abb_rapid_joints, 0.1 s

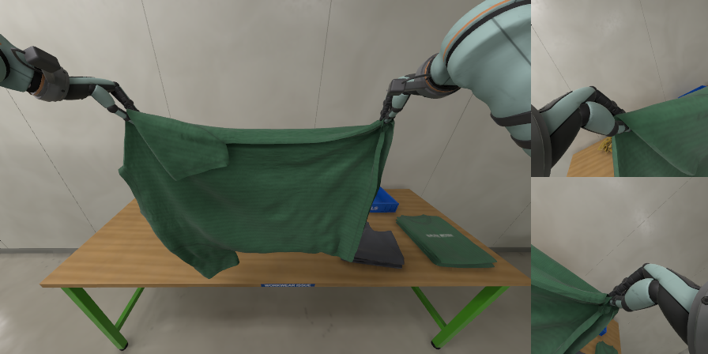R joints 83 67 -28 105 94 -120 90, 508 -275 713, 46 -8 -88, 87 -14 47, 0, tips 11 35 104, 18 42 105, 2 41 104. L joints 69 71 -9 95 111 -98 71, 500 291 712, 31 -46 -83, -94 -2 -35, 0, tips 12 -29 106, 18 -41 105, 4 -39 106. Torso joints 424. Base. Head 0 28. Camera 87 1 784, 88 0 -47, 0 -100 0
T_ROB_R: MoveAbsJ [83.5,67.4,-27.8,105.0,93.6,-120.1,89.6], vmax, fine, tool0;
T_ROB_R: g_MoveTo 0.0;
T_ROB_R: Set_thumb [11.2,34.9,104.5];
T_ROB_R: Set_index [18.0,42.0,105.5];
T_ROB_R: Set_middle [1.7,41.3,103.6];
T_ROB_L: MoveAbsJ [68.6,70.9,-9.3,94.7,111.2,-97.9,71.5], vmax, fine, tool0;
T_ROB_L: g_MoveTo 0.0;
T_ROB_L: Set_thumb [12.3,-29.2,105.6];
T_ROB_L: Set_index [18.0,-40.6,105.0];
T_ROB_L: Set_middle [3.5,-38.9,105.7];
Set_torso [423.7];
Set_base [0.0,0.0,0.0];
Set_head [0.1,27.9];

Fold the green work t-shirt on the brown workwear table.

T_ROB_R: MoveAbsJ [84.0,67.7,-28.4,105.0,93.8,-119.9,89.7], vmax, fine, tool0;
T_ROB_R: Set_thumb [16.3,64.9,88.1];
T_ROB_R: Set_index [15.3,21.1,94.2];
T_ROB_R: Set_middle [4.0,34.2,99.5];
T_ROB_L: MoveAbsJ [68.9,71.3,-9.8,94.7,111.4,-97.4,71.4], vmax, fine, tool0;
T_ROB_L: Set_thumb [16.5,-63.5,88.7];
T_ROB_L: Set_index [14.7,-19.7,93.0];
T_ROB_L: Set_middle [4.6,-28.5,99.4];
Set_torso [421.1];
